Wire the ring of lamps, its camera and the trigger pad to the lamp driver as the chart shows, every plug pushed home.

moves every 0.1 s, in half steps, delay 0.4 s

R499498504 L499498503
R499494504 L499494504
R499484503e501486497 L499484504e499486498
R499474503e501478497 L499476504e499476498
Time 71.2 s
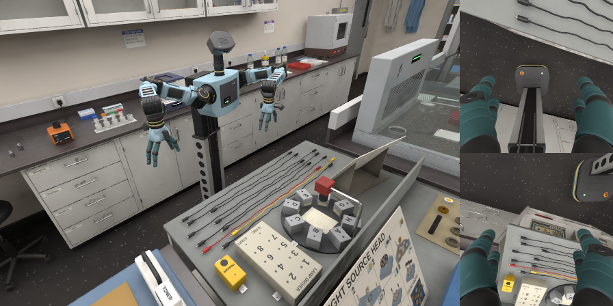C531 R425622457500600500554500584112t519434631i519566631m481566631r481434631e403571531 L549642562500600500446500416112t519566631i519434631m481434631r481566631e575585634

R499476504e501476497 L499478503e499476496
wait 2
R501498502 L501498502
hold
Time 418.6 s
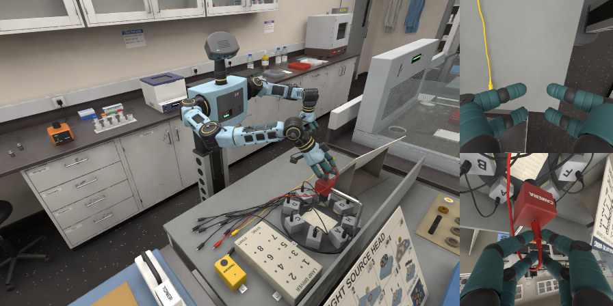C531 R585627419563576485533491594006t518491629i519513631m481506632r481497632e480600451 L599651544499600500429500570022t519519609i519481609m481481609r481519609e593616617

R498504501
R498506501
hold
hold
R498498501
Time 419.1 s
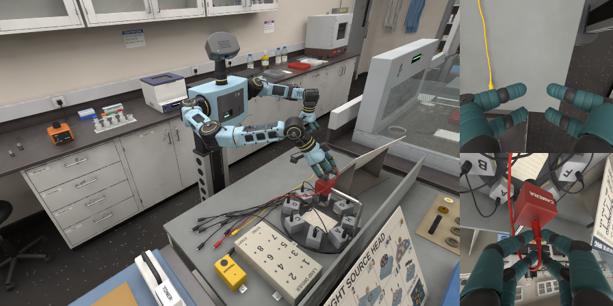C531 R585627419563577485533491594006t518491629i519513631m481506632r481497632e479599450 L599651543499600500429500570022t519519609i519481609m481481609r481519609e593616617

R499490498
R499488498
Rt500522488i500464476m500463471r500537470
R497494503t500523487i500463474m500462469r500538468
R497498503t500524486i500461473m500460468r500540466
R496504501
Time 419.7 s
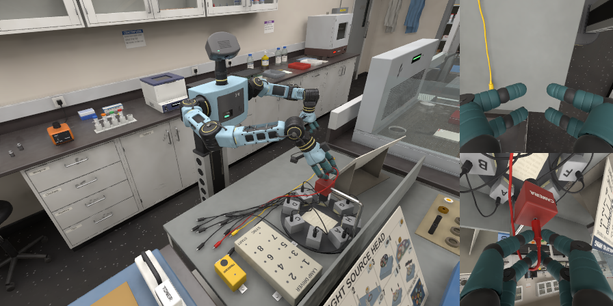C531 R585626418562577486533491594006t518490629i519513631m481506632r481497632e479599451 L599651543499600500429500570022t519519609i519481609m481481609r481519609e593616617

R496506501
R498510501t500520490i500467480m500466476r500534474
R498512501
R500514500t500522488i500464476m500463472r500537470
R502518499t500524486i500461473m500460468r500540466
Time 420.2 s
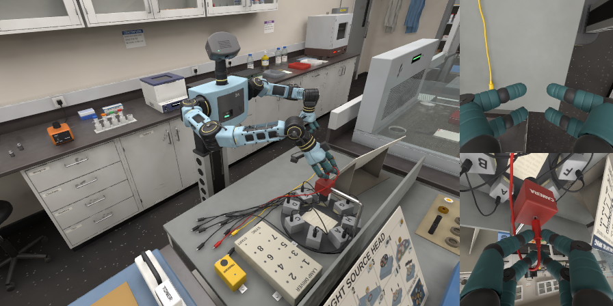C531 R585626418563576485533491594006t519490629i519513631m481506632r481497632e479599450 L599651543499600500429500570022t519519609i519481609m481481609r481519609e593615617

R502520499
R501522497
R503524497i500461472
R505526496
R503526497
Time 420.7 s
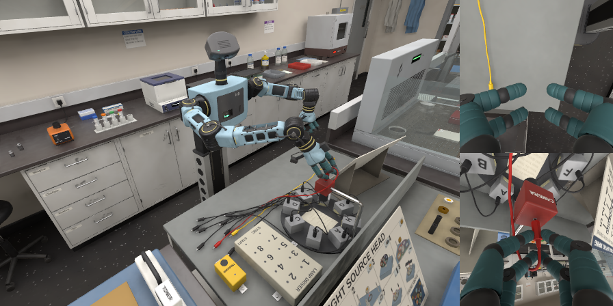C531 R585627419563576485533491594006t518490629i519513631m481506632r481497632e479599451 L599651543499600500429500570022t519519609i519481609m481481609r481519609e593616617

hold
R501520497
R499514498
R499508498
R497504499
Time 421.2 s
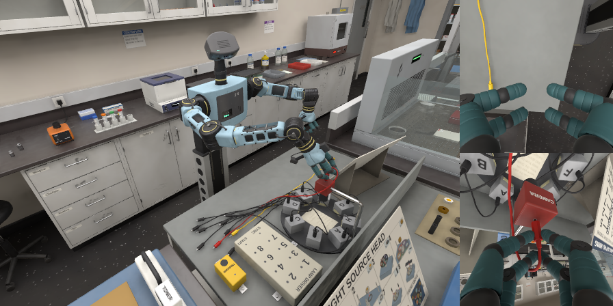C531 R585627419563576485533491594006t518491629i519513631m481506632r481497632e480599451 L598651544499600500429500570022t519519609i519481609m481481609r481519609e593616617

hold
R498504501
hold
R498506501
hold
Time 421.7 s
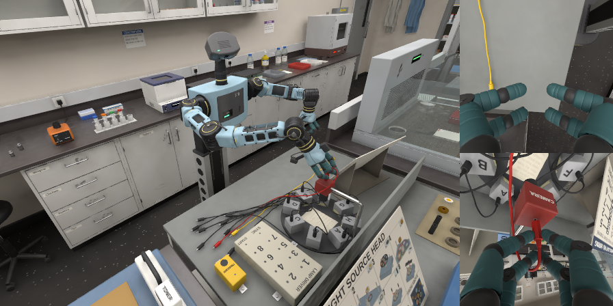C531 R585627418563577486533491594006t518491629i519513631m481506632r481497632e479599451 L599651543499600500429500570022t519519609i519481609m481481609r481519609e593616617

hold
R498504501
R498502501
R497500499
R499498498
hold
R498496501
R498496501
hold
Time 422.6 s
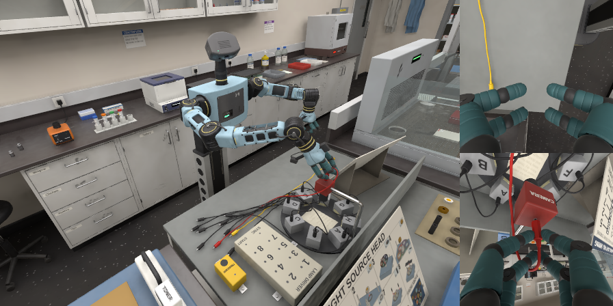C531 R585627418563577485533491594006t518491629i519513631m481506632r481497632e479599450 L599651543499600500429500570022t519519609i519481609m481481609r481519609e593616617

R498496501
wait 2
R498500501
R498504501
R498506501
R500510500
R500512500
R502516499
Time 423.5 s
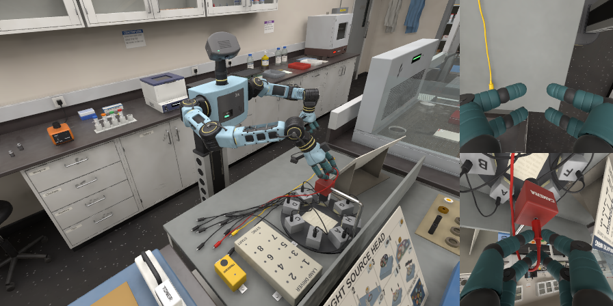C531 R585626418563577486533491594006t518491629i519513631m481506632r481497632e479599451 L599651543499600500429500570022t519519609i519481609m481481609r481519609e593615617

R502518499
R504520499
R503522497
R505526496
R503526497
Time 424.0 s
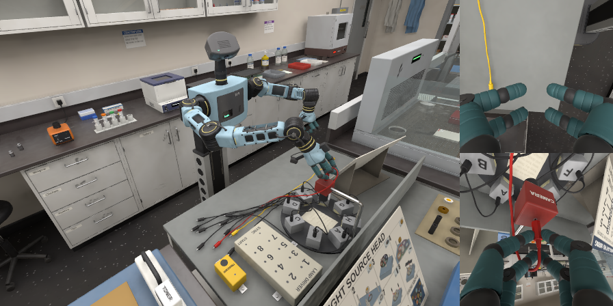C531 R585627419563576485533491594006t518491629i519513631m481506632r481497632e480599451 L599651544499600500429500570022t519519609i519481609m481481609r481519609e593616617

R503524497
R501520497
R501514497
R499510498
R497504499
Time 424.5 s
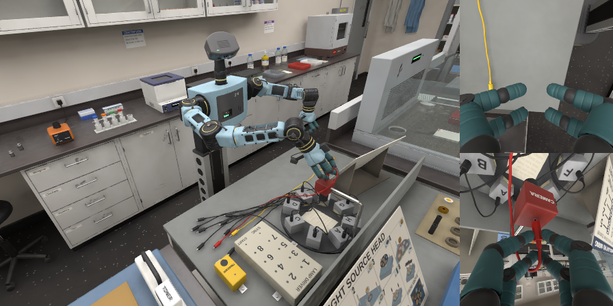C531 R585627419563576485533491594006t518491629i519513631m481506632r481497632e480600451 L598651544499600499429500570022t519519609i519481609m481481609r481519609e593616617

hold
hold
hold
hold
R498508501
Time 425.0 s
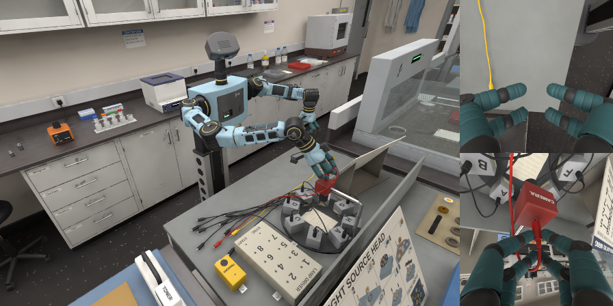C531 R585627418563577486533491594006t518491629i519513631m481506632r481497632e480599451 L599651543499600500429500570022t519519609i519481609m481481609r481519609e593616617

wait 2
R499506498501500502500
R499504498503500503500
R499504498503500503500
R500502500503500503500
R500500500503500503500
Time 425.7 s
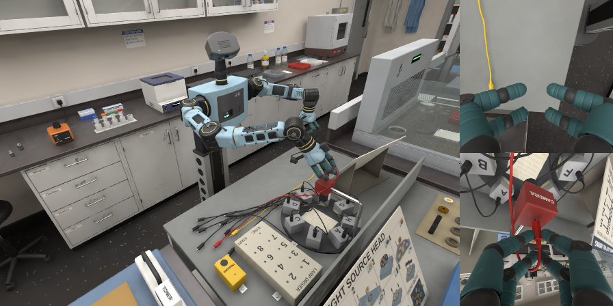C531 R585627418563576485533491594006t518491629i519513631m481506632r481497632e479600451 L599651543499600500429500570022t519519609i519481609m481481609r481519609e593616617

R500498500503500503500
R500498500503500503500
R500496500503500503500
hold
R498496501501500502500
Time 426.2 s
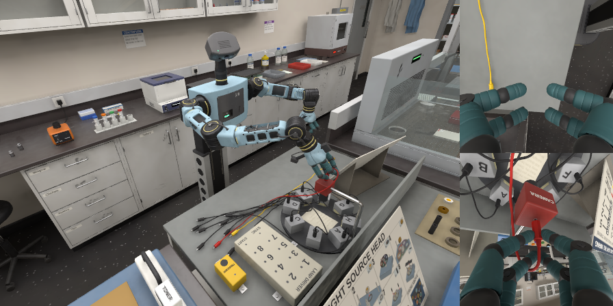C531 R585627418561578487533489594006t518491629i519513631m481506632r481497632e481599452 L599651543499600500429500570022t519519609i519481609m481481609r481519609e593616617

hold
hold
hold
R498500501
R498504501
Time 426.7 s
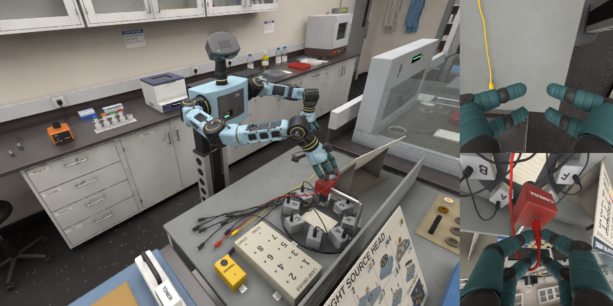C531 R585627418559580489533488594006t518491629i519513631m481506632r481497632e483598453 L599651543499600500429500570022t519519609i519481609m481481609r481519609e593616617

R498506501
R498508501
R500510500
R500512500
R502514499
R502516499
R502520499
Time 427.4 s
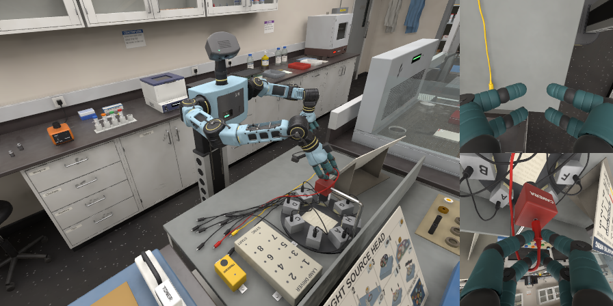C531 R585627418559580489533488594006t518491629i519513631m481506632r481497632e483598453 L599651543499600500429500570022t519519609i519481609m481481609r481519609e593615617

R504522499
R504524499
R504526499
hold
hold
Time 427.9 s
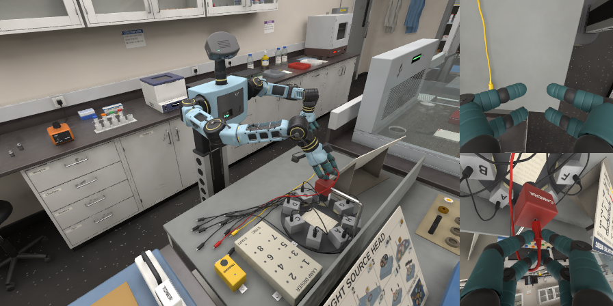C531 R585627418559580489533488594006t518491629i519513631m481506632r481497632e484598453 L599651544499600500429500570022t519519609i519481609m481481609r481519609e593616617

R501520497
R499516498
R499510498
R497504499
hold
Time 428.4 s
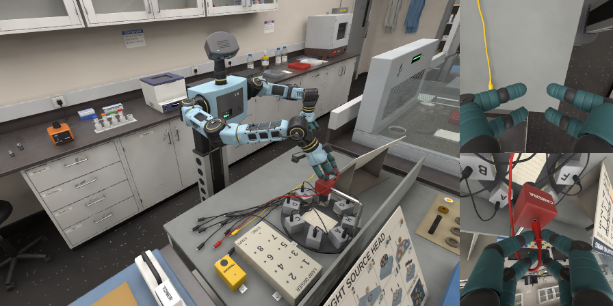C531 R585627418559580489533488594006t518491629i519513631m481506632r481497632e484598454 L598651544499600500429500570022t519519609i519481609m481481609r481519609e593616617

hold
hold
R498508501
hold
hold
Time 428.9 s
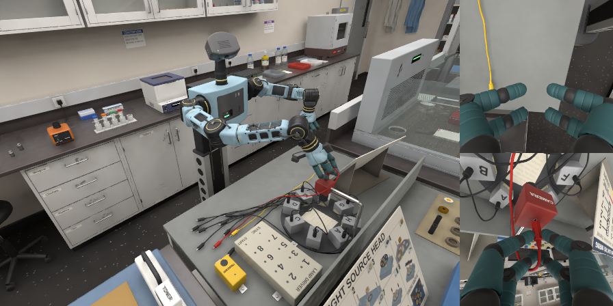C531 R585627418559580489533488594006t518491629i519513631m481506632r481497632e484598453 L599651543499600500429500570022t519519609i519481609m481481609r481519609e593616617

R498506501
R498502501
R498500501
R498498501
R498496501
R498492501
R496490501t500521488i500464476m500463472r500537470
R496490501t500524486i500461472m500461468r500540466
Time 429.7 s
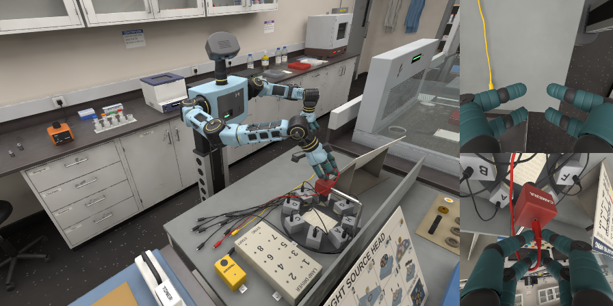C531 R585627418559580489533488594006t518491629i519513631m481506632r481497632e483598453 L599651543499600500429500570022t519519609i519481609m481481609r481519609e593616617

R497490503
hold
hold
hold
hold
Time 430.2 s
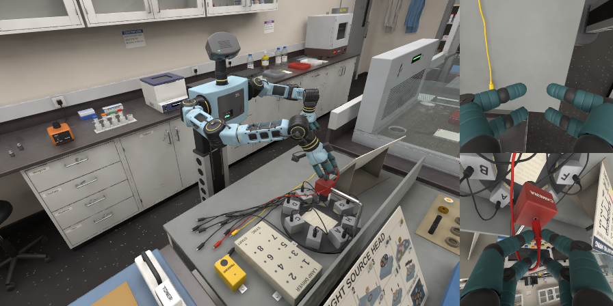C531 R585626418559580489533488594006t518491629i519513631m481506632r481497632e483597453 L599651543499600500429500570022t519519609i519481609m481481609r481519609e593615617

R496502501t500522488i500464475m500463471r500537469
R496506499t500516492i500471483m500470479r500531478
R496508499t501511496i500479490m500478487r500523486
R496510501t501512495i500478489m500476486r500524485
R498510501t501515494i500474486m500472483r500528482
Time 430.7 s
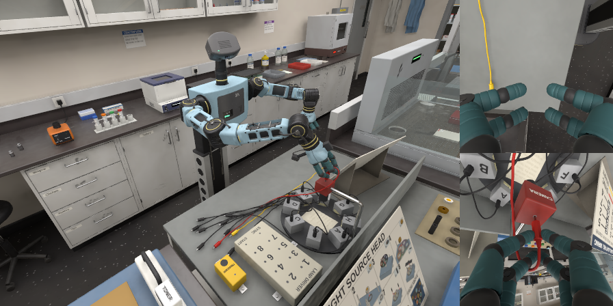C531 R585625418559580489533489594006t518491629i519513631m481506632r481497632e483597453 L599651543499600500429500570022t519519609i519481609m481481609r481519609e593615617

R499510498t500518491i500470483m500469479r500531478
Rt500520489i500467479m500466475r500535474
R500506500t500522487i500464476m500463471r500537470
R499506503t500524486i500461472m500460468r500540466
R497506503
